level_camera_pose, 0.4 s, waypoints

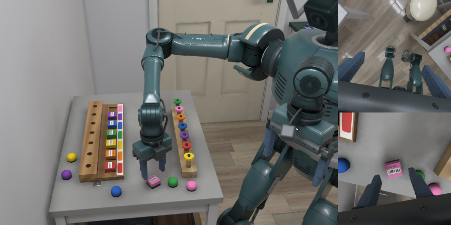R -48 763 823, 0 100 0, 81 0 58, 53. L 259 511 572, 0 100 0, -64 0 77, 110. Base. Camera 819, 0 55 83, 100 0 0
R488691456500600500581500558053 L565628393500600500436500577110 B500500500

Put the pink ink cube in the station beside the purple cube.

R487699456500600499581500558044
